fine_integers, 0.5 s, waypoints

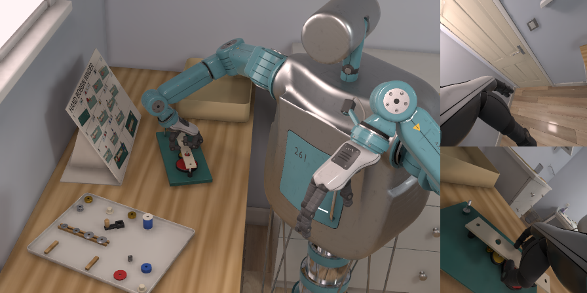R 85 -557 51, 1 -3 -100, -88 48 -2, 16, tips 17 25 107, 18 67 108, 6 45 63. L 426 266 504, 0 0 -100, -100 0 0, 96, tips 15 12 123, 21 -106 124, 4 -106 125. Base. Camera 1133 766 1188, -56 -62 -55, -76 65 5
8451,-55686,5139,16042,-26939,495,1612,1657,2502,10676,1771,6744,10775,611,4482,6275,42568,26650,50369,22205,-22205,5,9600,1516,1199,12309,2119,-10567,12424,408,-10620,12530,0,0,0

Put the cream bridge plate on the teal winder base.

8451,-55686,3339,16043,-26941,492,129,1845,3525,10161,1929,5696,10329,613,4490,6274,42533,26674,50291,22211,-22204,0,9600,1516,1199,12309,2119,-10567,12424,408,-10620,12530,1,-5,10
